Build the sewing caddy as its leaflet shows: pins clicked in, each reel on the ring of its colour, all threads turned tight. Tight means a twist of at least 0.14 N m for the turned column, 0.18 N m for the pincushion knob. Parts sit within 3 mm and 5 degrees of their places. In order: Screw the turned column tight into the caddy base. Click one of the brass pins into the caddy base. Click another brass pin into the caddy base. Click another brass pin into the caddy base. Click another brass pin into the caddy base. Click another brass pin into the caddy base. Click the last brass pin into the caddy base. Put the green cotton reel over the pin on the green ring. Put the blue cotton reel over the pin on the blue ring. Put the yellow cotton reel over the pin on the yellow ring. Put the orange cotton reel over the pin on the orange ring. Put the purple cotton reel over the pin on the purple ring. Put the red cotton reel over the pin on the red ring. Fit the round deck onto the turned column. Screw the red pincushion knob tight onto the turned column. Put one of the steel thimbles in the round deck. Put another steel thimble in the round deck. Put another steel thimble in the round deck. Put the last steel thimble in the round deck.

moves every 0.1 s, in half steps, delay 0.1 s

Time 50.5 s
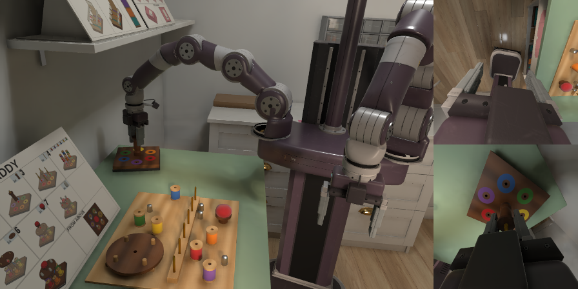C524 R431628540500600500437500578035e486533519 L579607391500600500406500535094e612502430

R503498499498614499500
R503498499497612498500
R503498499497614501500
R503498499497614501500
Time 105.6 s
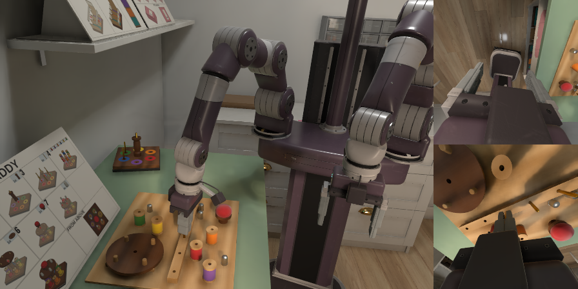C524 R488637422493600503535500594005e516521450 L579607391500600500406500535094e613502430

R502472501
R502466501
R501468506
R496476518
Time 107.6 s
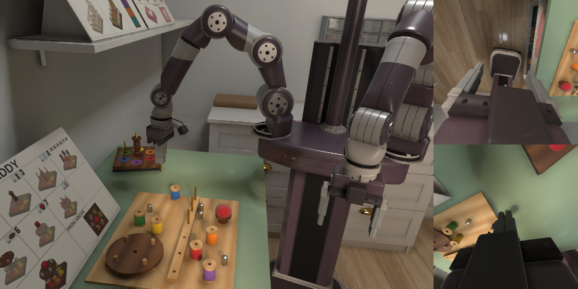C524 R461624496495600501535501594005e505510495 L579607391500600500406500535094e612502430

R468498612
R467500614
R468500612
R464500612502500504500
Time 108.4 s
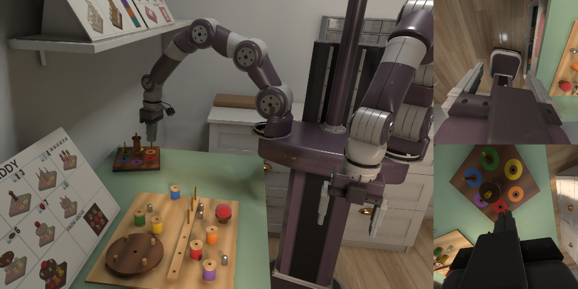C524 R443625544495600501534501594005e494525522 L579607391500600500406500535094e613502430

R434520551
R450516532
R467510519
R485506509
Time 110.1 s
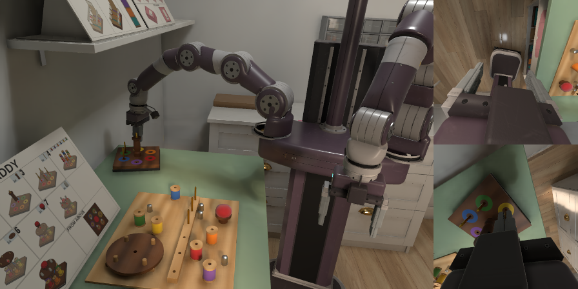C524 R429633554493600503535499594005e486539527 L579607391500600500406500535094e612502430

R503504499
R503498499
R503494499
R503488499
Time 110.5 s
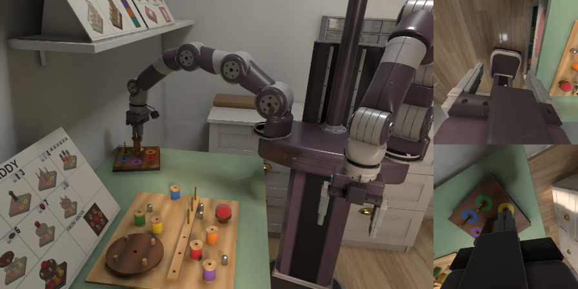C524 R429633554493600503535499594005e487539527 L579607391500600500406500535094e612502430

hold
hold
hold
hold
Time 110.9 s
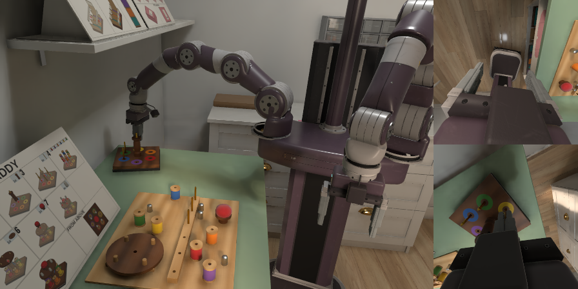C524 R429632554493600503535499594005e487538527 L579607391500600500406500535094e613502430

hold
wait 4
R503500499501500503500
R504502500
R504504500501500503500
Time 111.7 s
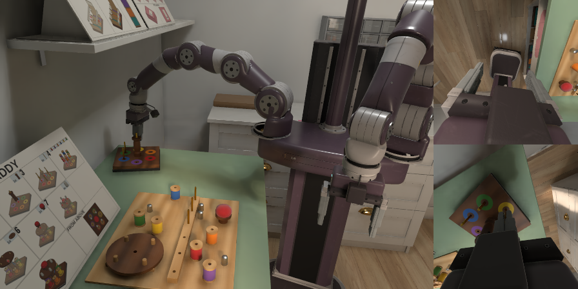C524 R429632554492600503535500594005e487538527 L579607391500600500406500535094e613502430

R502506501
R503508499
R503508499
hold
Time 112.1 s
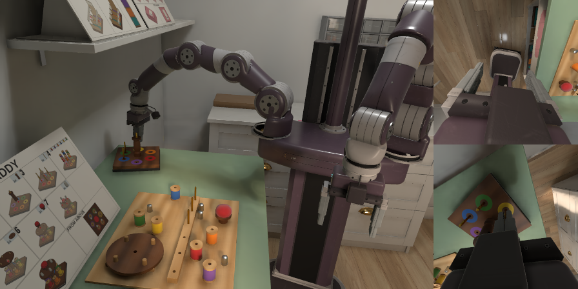C524 R429633554491600504535500594005e487538527 L579607391500600500406500535094e613502430

hold
R503504499
R503498499
R503494499
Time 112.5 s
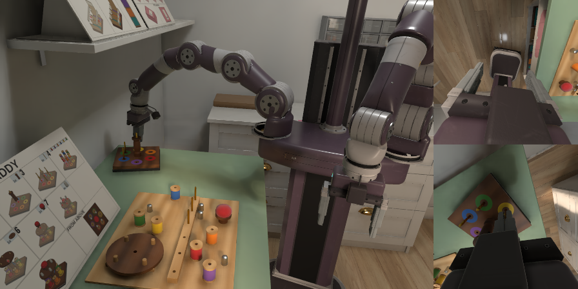C524 R429633554491600504535500594005e487538527 L579607391500600500406500535094e612502430

R503490499
R503488499
hold
hold
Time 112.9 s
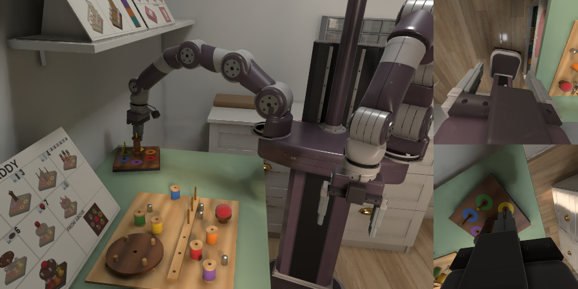C524 R429631554491600504535500594005e487537526 L579607391500600500406500535094e613502430

hold
hold
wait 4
R503504499
R503508499
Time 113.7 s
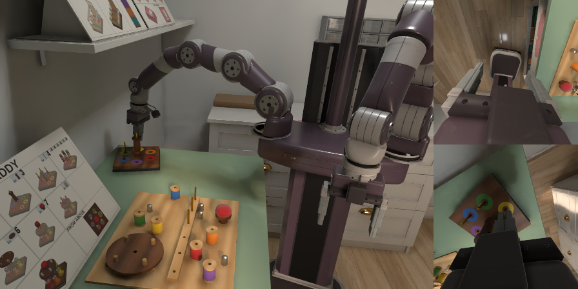C524 R429632554491600504535500594005e487537526 L579607391500600500406500535094e613502430

R503512499
R503510499
hold
hold
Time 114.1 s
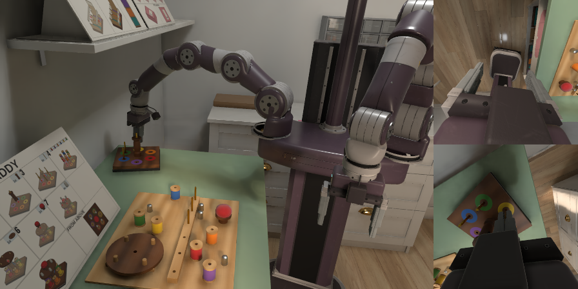C524 R429634554491600503535500594005e487538527 L579607391500600500406500535094e613502430

hold
R503508499
R503514499
R502518501
R502518501
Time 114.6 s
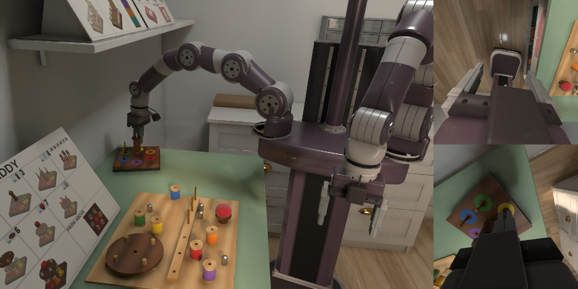C524 R429635554491600504535500594005e487540527 L579607391500600500406500535094e613502430

hold
R503514499
hold
hold
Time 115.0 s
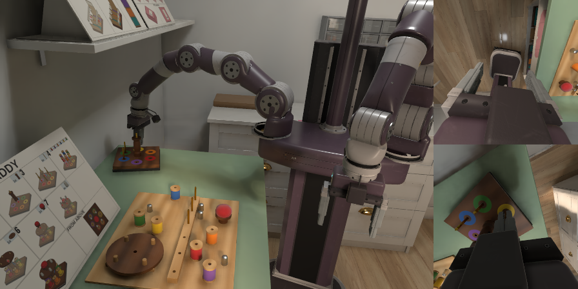C524 R429636554491600504535500594005e486540527 L579607391500600500406500535094e612502430

R503502499
R503496499
R503494499
hold
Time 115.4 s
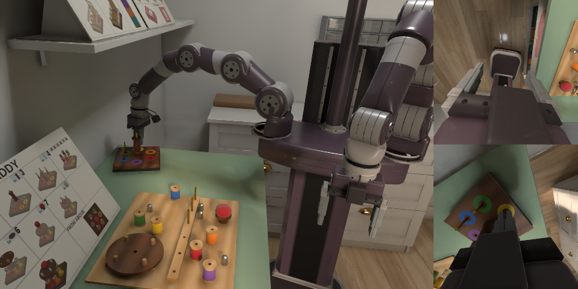C524 R429636554491600504535500594005e486540527 L579607391500600500406500535094e612502430

hold
R504494500500500500511
hold
hold
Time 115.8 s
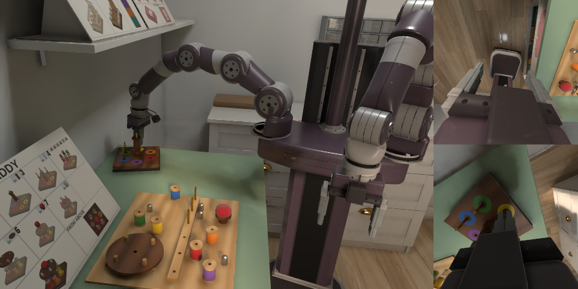C524 R430636554491600504535500594016e487539527 L579607391500600500406500535094e613502430

hold
R500494500
R500482500
R502468501
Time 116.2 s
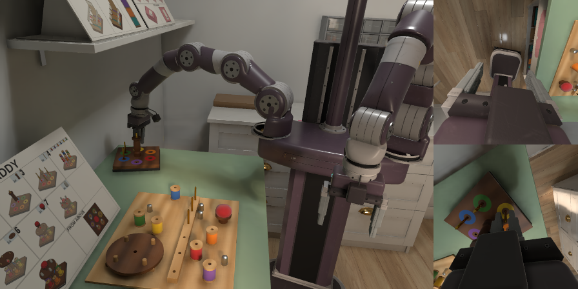C524 R430635554492600503535500594016e487539527 L579607391500600500406500535094e613502430

R503460499
R509464496
R519476493
R534484486
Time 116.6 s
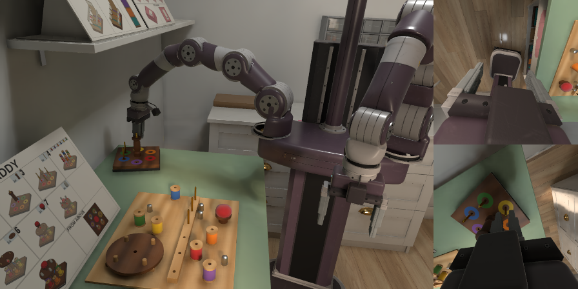C524 R430629554491600504535500594016e488535526 L579607391500600500406500535094e613502430

R557488476
R568486458498498499500
R572486436498498496500
R568488417498498496504
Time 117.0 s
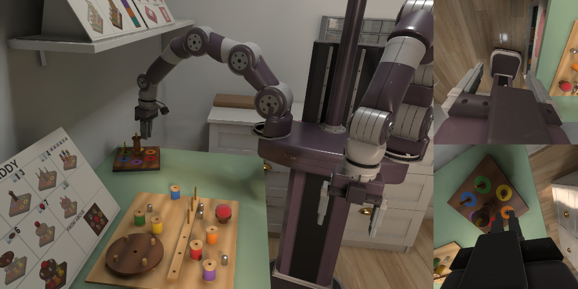C524 R442626547491600503534500594016e496522521 L579607391500600500406500535094e613502430

R558492406
R550494399499498497500
R545494396498498496500
R543494395498498496500
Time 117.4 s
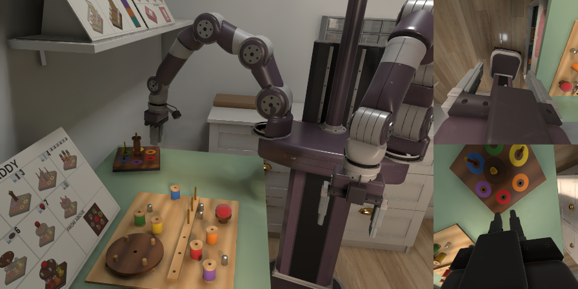C524 R453624530492600503533500594020e501515513 L579607391500600500406500535094e612502430

R541496396498498496500
R540496393498498496500
R540498393
R542498394498498496500
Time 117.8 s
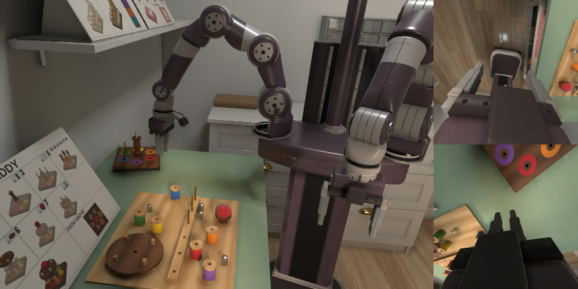C524 R462623509494600503532499595020e505509501 L579607391500600500406500535094e612502430

R542498394
R542500394495498497500
R542502394495498497500
R542502394
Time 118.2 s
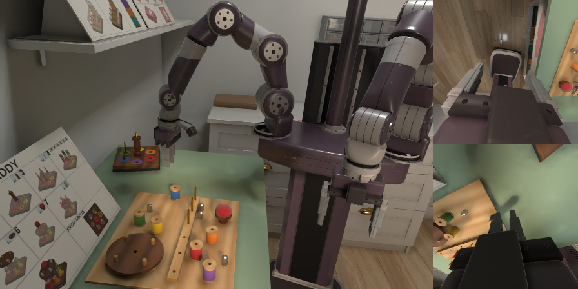C524 R470623487496600502531499595020e510507490 L579607391500600500406500535094e612502430

R542504394498498496500
R543504395496498495500
R543504395
R543502395497498498500
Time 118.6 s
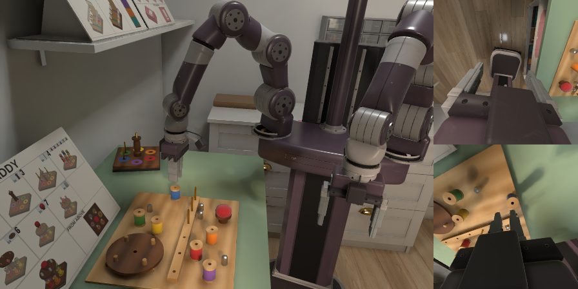C524 R480625462498600502530499595020e514507475 L579607391500600500406500535094e612502430

R542502397497498498500
R539504406
R532504426497498498500
R523504448
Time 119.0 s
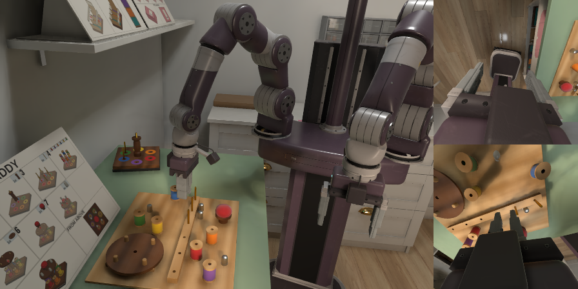C524 R488626443499600501529499596020e518509465 L579607391500600500406500535094e612502430

R512506472
R505506489
R502506497
hold
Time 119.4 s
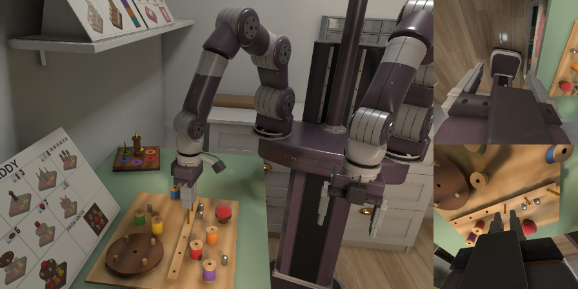C524 R490627437500600501529500596020e518511462 L579607391500600500406500535094e613502430

hold
hold
R503508499
R503520499
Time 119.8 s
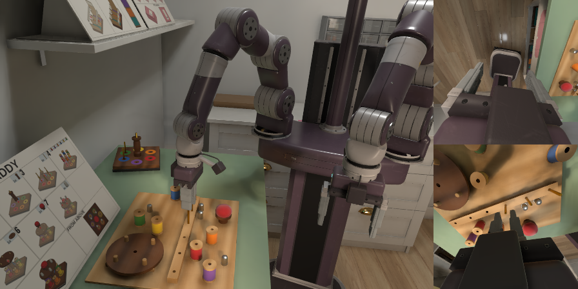C524 R490628437500600500528500596020e517511462 L579607391500600500406500535094e612502430

R503532499
R503538499
R502534501
R502524501
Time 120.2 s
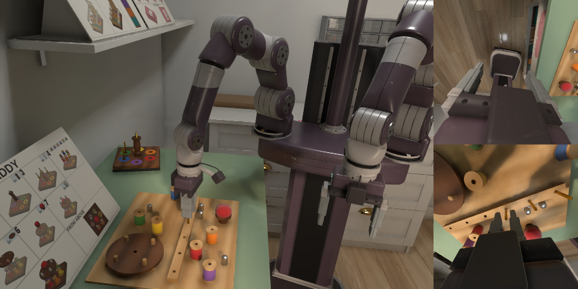C524 R490636437500600500528500596020e514516459 L579607391500600500406500535094e613502430

R502512501
R502502501
hold
R502498501500500500480
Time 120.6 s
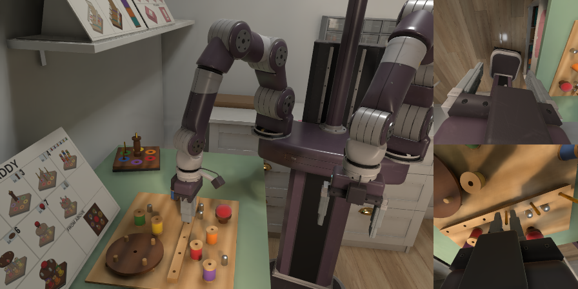C524 R490638437500600500528500596020e513518458 L579607391500600500406500535094e613502430

R502498501
hold
hold
hold
hold
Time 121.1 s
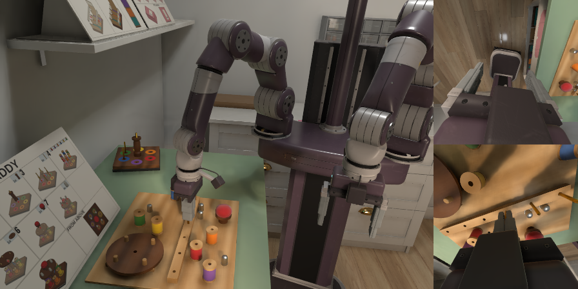C524 R490638437500600500528500596005e513518458 L579607391500600500406500535094e613502430

R502486501
R502472501
R503466502
R502466504
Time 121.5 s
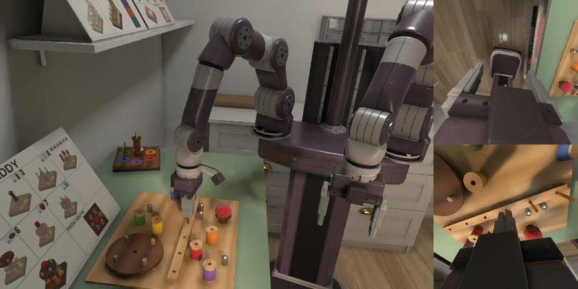C524 R490634437500600500528500596005e514516459 L579607391500600500406500535094e613502430

R495472516
R486480534
R475480560
R467476581
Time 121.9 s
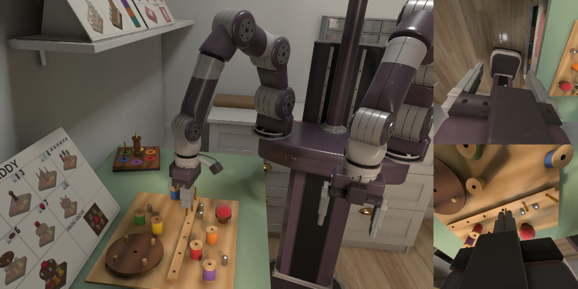C524 R488629442500600500528500596005e516512463 L579607391500600500406500535094e612502430

R462476596
R459478604
R460482607
R460488607
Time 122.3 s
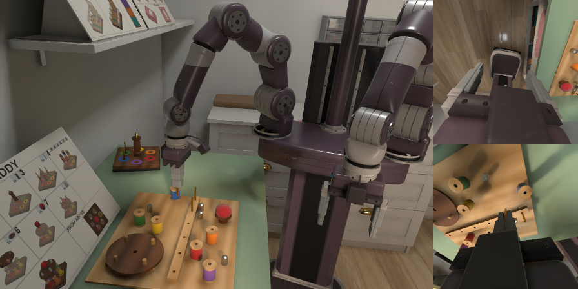C524 R479625461500600499528501596005e513508475 L579607391500600500406500535094e612502430

R459490609
R459492609
R461494610
R461498610
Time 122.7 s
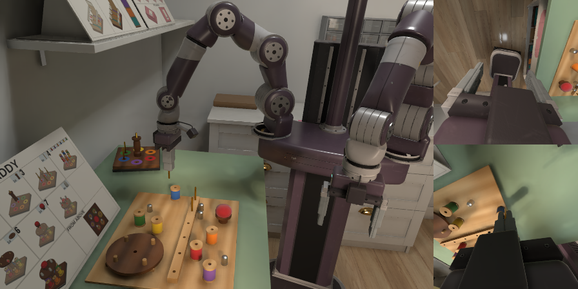C524 R470623483501600499528501596005e509507488 L579607391500600500406500535094e612502430

R461500610
R462502608
R460504607
R460508607
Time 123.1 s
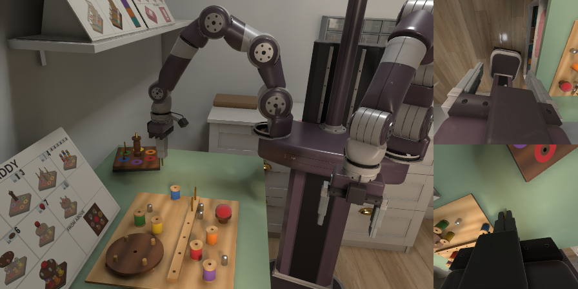C524 R460624508501600499528501596005e503511503 L579607391500600500406500535094e613502430

R459510609502498501500
R460512607
R458514606
R459514604
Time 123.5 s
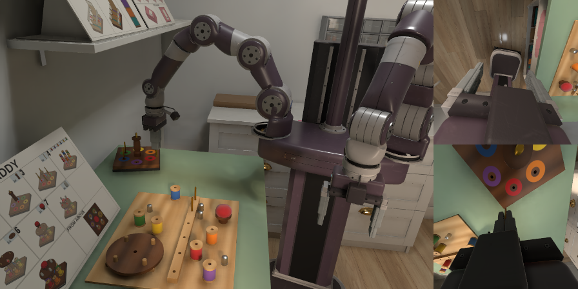C524 R451627530501600498528501596005e497519515 L579607391500600500406500535094e613502430

R463512595
R470510580
R479508557503500502500
R488506535
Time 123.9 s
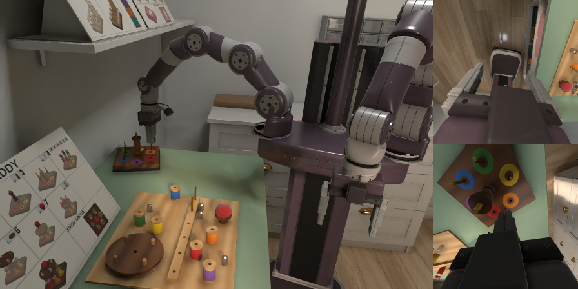C524 R444629547501600499528501596005e493528524 L579607391500600500406500535094e613502430

R495506516
R499504506
hold
hold
